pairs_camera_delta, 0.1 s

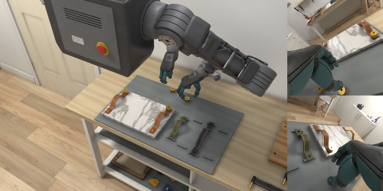R 219 3 1442, 5 73 68, -100 7 1, 40, tips 14 19 124, 24 74 125, 7 74 125, -10 40 66. L 114 -91 1521, 6 72 69, 38 -65 65, 40, tips 15 -19 125, 24 -74 126, 6 -75 125, -10 -40 66. Base. Camera 1094, -6 -73 -69

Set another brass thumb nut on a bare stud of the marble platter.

R: position x=+21 y=-6 z=+5 rotation rx=-1.1 ry=-14.5 rz=-13.8 grip=-1 thumb thumb_x=-1 thumb_y=+1 thumb_z=+0 index index_x=+0 index_y=-1 index_z=+0 middle middle_x=+0 middle_y=-1 middle_z=+0 ring ring_x=+0 ring_y=+0 ring_z=+0 | L: position x=+29 y=+26 z=+28 rotation rx=-0.5 ry=-8.6 rz=-8.8 grip=+1 thumb thumb_x=+0 thumb_y=-1 thumb_z=+0 index index_x=+0 index_y=+1 index_z=+0 middle middle_x=+0 middle_y=+0 middle_z=+0 ring ring_x=+0 ring_y=+0 ring_z=-1 | base forward=+0 left=+0 turn_left=+0.0
